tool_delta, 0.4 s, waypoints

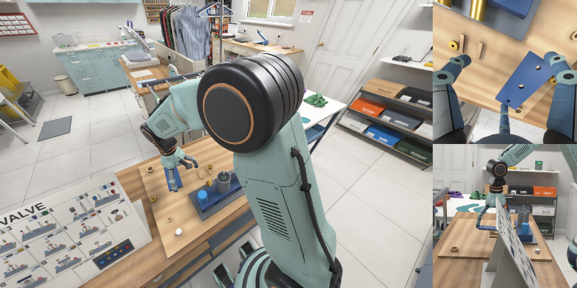R -156 527 368, 10 99 5, -91 12 -41, 138, tips 0 -71 147, 70 39 145, -69 39 145. Base. Camera 634, 0 69 72, 100 0 0

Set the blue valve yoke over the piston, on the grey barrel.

R554437450499508563457t500512503i476488505m524488505 B500500500
